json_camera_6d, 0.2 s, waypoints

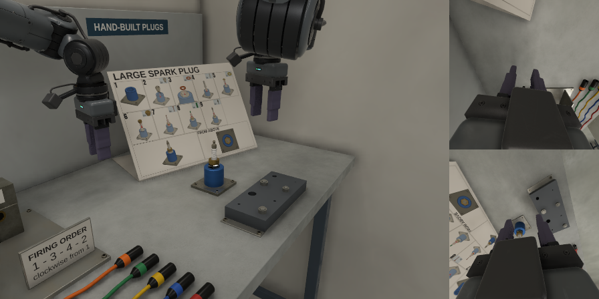R 97 -90 808, -1 93 36, 59 30 -75, 49. L -284 4 748, -1 93 36, 69 27 -68, 33. Base. Camera 387, 1 -93 -36
{"right": {"position": [0.097, -0.090, 0.808], "rotation": [0.808, -0.201, 0.553, 0.588, 0.295, -0.753], "gripper": 0.049}, "left": {"position": [-0.284, 0.004, 0.748], "rotation": [0.727, -0.240, 0.643, 0.687, 0.265, -0.677], "gripper": 0.033}, "base": [0.000, 0.000, 0.000]}

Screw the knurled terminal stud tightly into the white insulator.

{"done": true}
